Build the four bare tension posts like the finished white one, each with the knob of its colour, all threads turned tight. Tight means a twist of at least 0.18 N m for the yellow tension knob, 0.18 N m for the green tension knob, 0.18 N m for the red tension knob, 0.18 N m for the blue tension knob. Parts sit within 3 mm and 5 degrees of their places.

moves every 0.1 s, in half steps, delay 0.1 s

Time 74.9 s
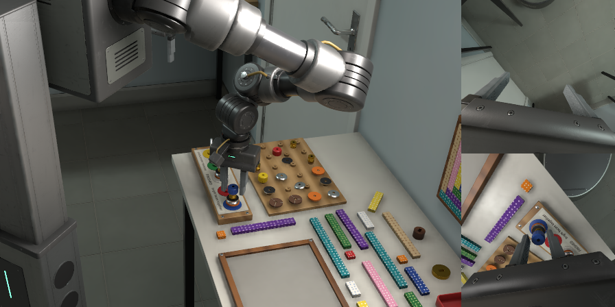C534 R509737555500600500405500530033e559645527 L448713687500600500412500547110e401668625

R500500502500424500500
R500500502500392500500
R498500500500382500500
R498500498500380500500e503490514
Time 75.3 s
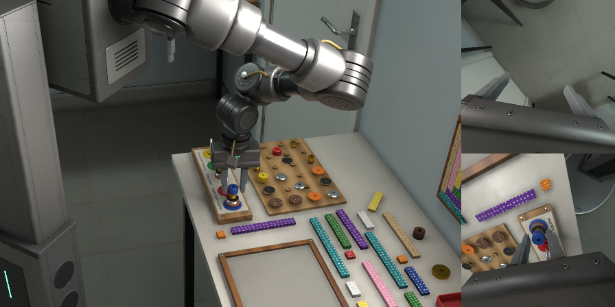C534 R509737556500600500403500477033e559644527 L448713687500600500412500547110e401668625

R500500500500380500500
R500498502500380500500
R500498500500380500500
R500500500500380500500
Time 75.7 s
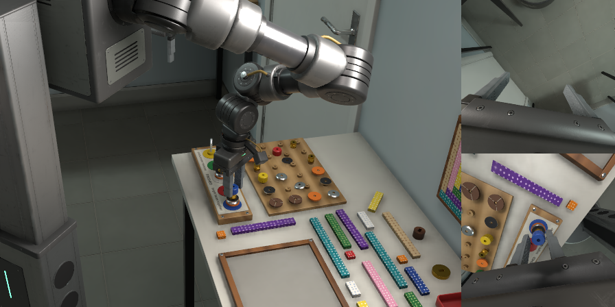C534 R509737556500600500452500412033e560643529 L448713687500600500412500547110e401669625

R500500498500380500500e502490510
R500500500500378500500
R500498500500378500500
R500500500500380500500
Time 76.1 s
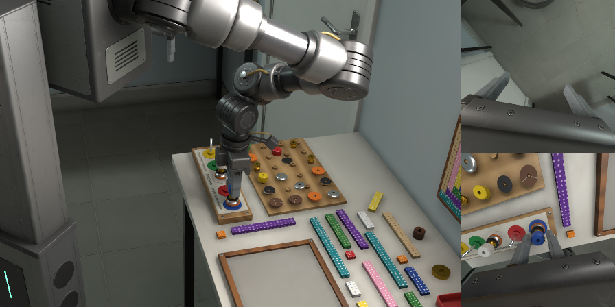C534 R509737555500600500533500406033e560641531 L448713687500600500412500547110e401668625

R498500500500382500500e502494510
R498500500500380500500
R500498500500380500500e503488512
R500498500500380500500
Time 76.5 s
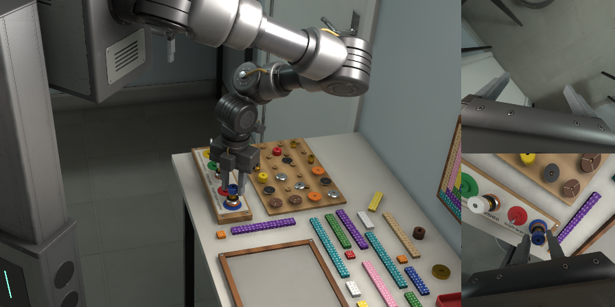C534 R509737555500600500592500461033e560640533 L448713687500600500412500547110e401668625

R500500500500380500500
R500500500500380502500
R500500500500380502500e504488510
R500500500500380500500
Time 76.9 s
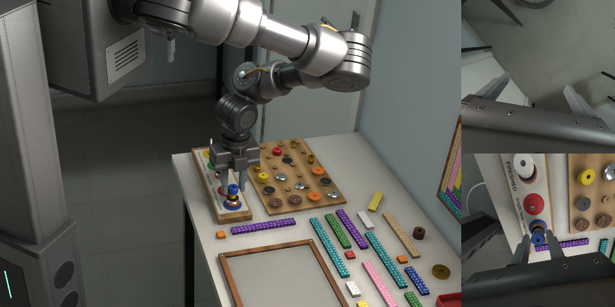C534 R509737556500600500591500542033e560638535 L448713687500600500412500547110e401668625

R500500500500378500500
R500498500500378500500
R500498500500380500500e502490510
R498498500500408500500
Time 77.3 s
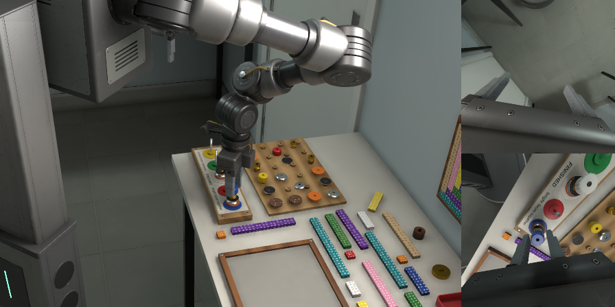C534 R509736555500600500529500596033e561636537 L448713687500600500412500547110e401668625

R500500500500454500500
hold
hold
R498500500500502502467
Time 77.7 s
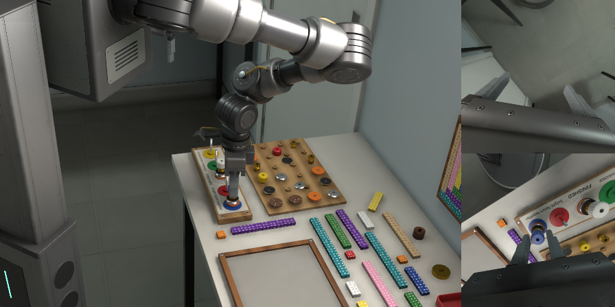C534 R509736556500600500498500600033e561635538 L448713687500600500412500547110e401668625

hold
R500500498500500500500
R500500500
hold
R500500500500530500500
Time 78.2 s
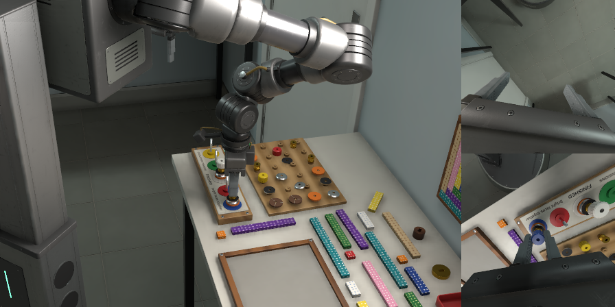C534 R509736555500600500499500600025e561635538 L448713687500600500412500547110e401668625

R500500500500574500500
R500500500500608500500e500506492
R500500500500618500500
R500500500500620500500
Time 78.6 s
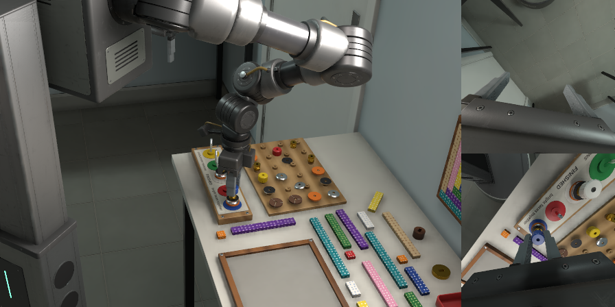C534 R509736555500600500540500592025e561636537 L448713687500600500412500547110e401668625

R500500500500620500500
R500500500500620500500e498506494
R500500500500622500500
R500500500500620500500
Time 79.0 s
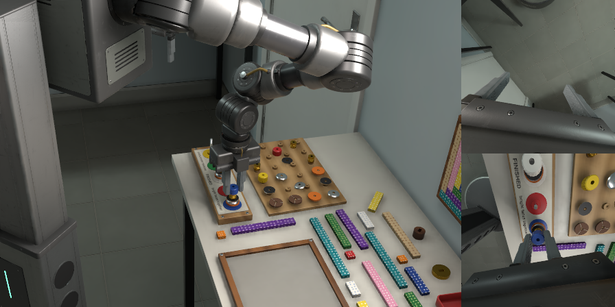C534 R509737555500600500595500532025e561638535 L448713687500600500412500547110e401669625

R500500500500620500500
R500500500500622500500
R500500500498620500500e500504496
R500500500498620500500
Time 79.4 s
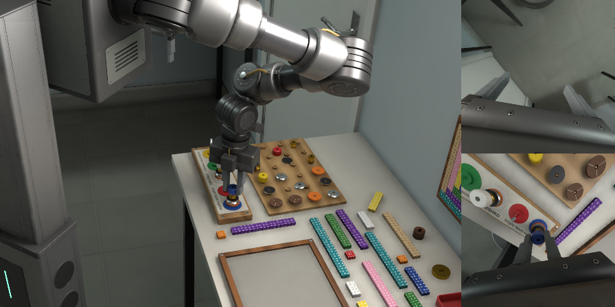C534 R509737555500600500587500450025e560640532 L448713687500600500412500547110e401669625

R502500500500622500500
R502500500500620500500
R502500500500618500500e496506494
R502500500500620500500
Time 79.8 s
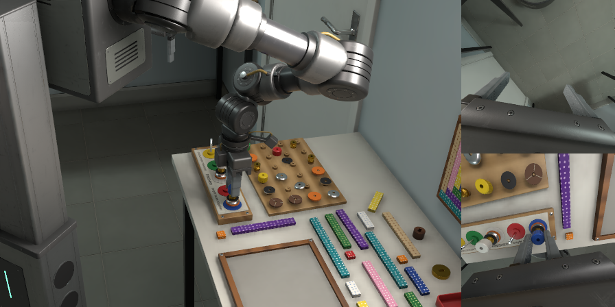C534 R509737555500600500521500402025e560641530 L448713687500600500412500547110e401668625

R502500500500620500500
R502500500500618500500
R502500500500620500500e498504496
R502500500500622500500
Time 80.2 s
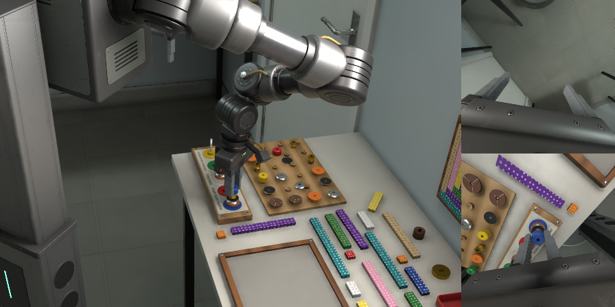C534 R509737556500600500442500418025e560643529 L448713687500600500412500547110e401668625

R502500500500622500500
R502500500500620500500
R500500500500620500500
R500500500500590500500
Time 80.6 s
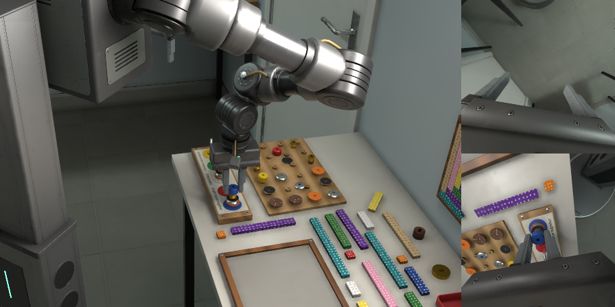C534 R509737556500600500401500489025e559644527 L448713687500600500412500547110e401669625

R500500500500544500500e502498502
hold
R500500500500502500500
hold
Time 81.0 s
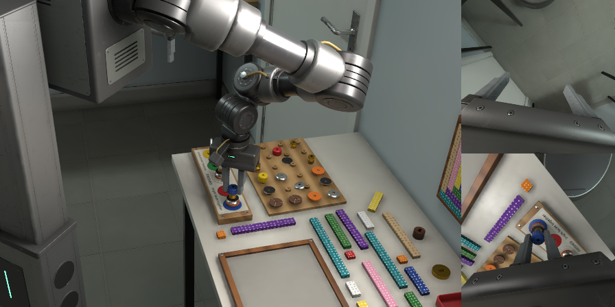C534 R509737556500600500404500529025e559645527 L448713687500600500412500547110e401669625

hold
R500500500500500500510
R500500500500500500508
hold
hold
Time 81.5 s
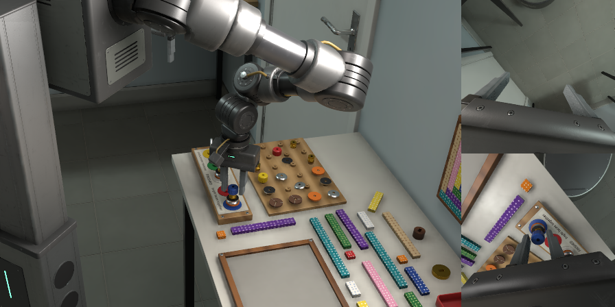C534 R509737556500600500405500530035e559645527 L448713687500600500412500547110e401669625

R500500498500488500500
R500500498500448500500
R500498500500408500500
R500498500500386500500
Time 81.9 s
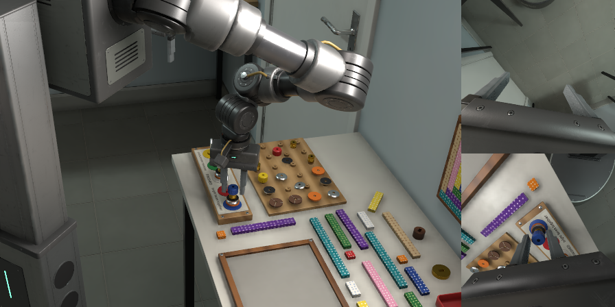C534 R509737555500600500400500507033e559645527 L448713687500600500412500547110e401669625

R500500500500380500500e501490512
R498500500500380500500
R500500502500380500500
R500500498498380500500
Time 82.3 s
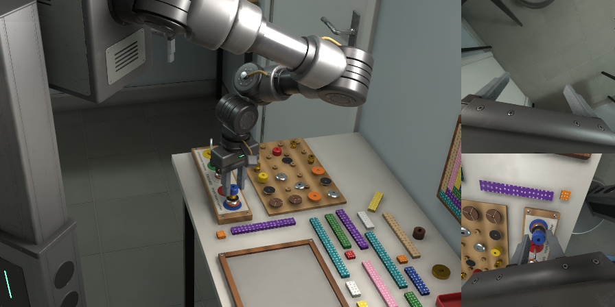C534 R509737556500600500427500431033e560643529 L448713687500600500412500547110e401669625

R500500500500382500500
R500500500500382500500e501490512
R500500500500380500500
R500498500500380500500
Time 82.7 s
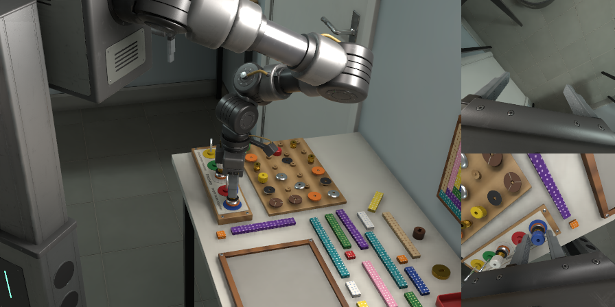C534 R509737555500600500502500400033e560642530 L448713687500600500412500547110e401668625

R498500500500380500500
R498500500500380500500e504492510
R500500500500380500500
R500498500500380500500
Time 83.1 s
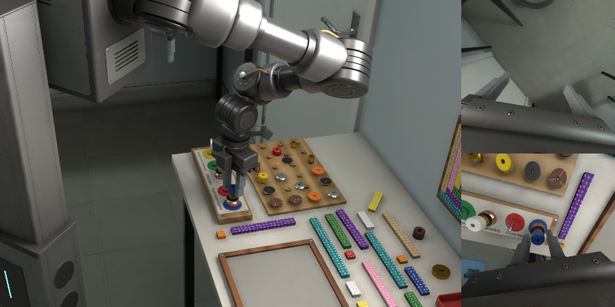C534 R509737555500600500575500434033e560640532 L448713687500600500412500547110e401668625

R500498500500380500500e504490510
R500500500500380502500
R500500500500380502500
R500500500500380500500
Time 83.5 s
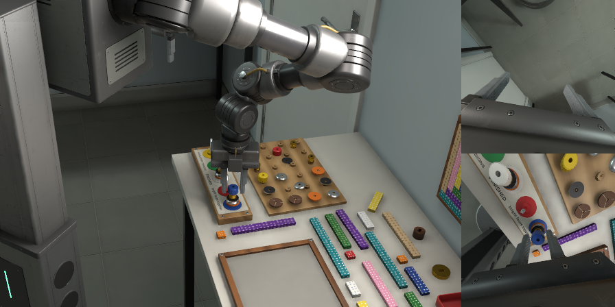C534 R509737556500600500599500513033e561639534 L448713687500600500412500547110e401669625

R498500500500382500500e501490514
R500500500500382500500
R500500500500380500500
R500500500500380500500
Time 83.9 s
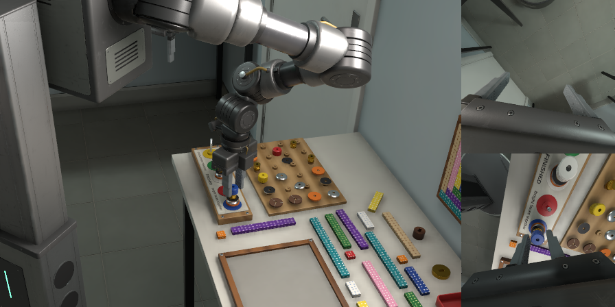C534 R509737556500600500557500582033e561637537 L448713687500600500412500547110e401668625

R500500500500392500500e501490512
R500498500500432500500
R498498500500472502500
hold
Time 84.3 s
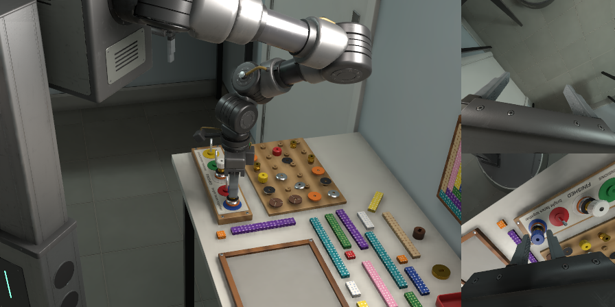C534 R509737556500600500499500600033e561635539 L448713687500600500412500547110e401668625

hold
R500500498500502500467
hold
R500500500
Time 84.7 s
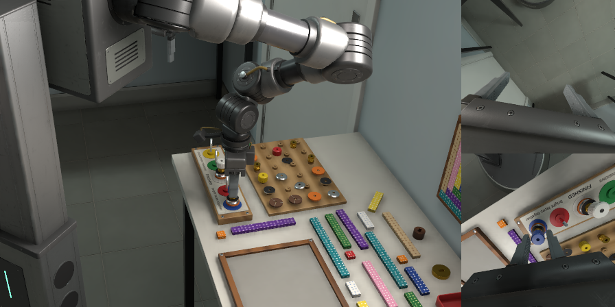C534 R509737555500600500499500600033e561635538 L448713687500600500412500547110e401668625

hold
hold
R500500500500528500500
R500500500500574500500
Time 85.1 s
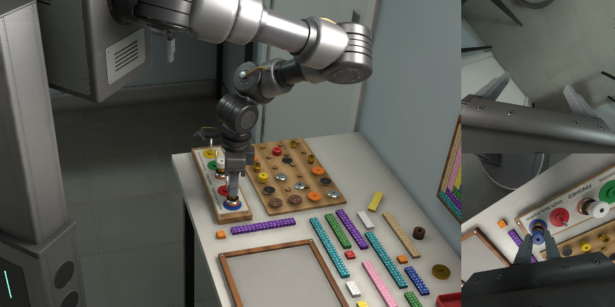C534 R509737555500600500500500600024e561635538 L448713687500600500412500547110e401668625

R500500500500608500500
R500500500500618500500e496508494
R500500500500618500500
R500500500498620500500
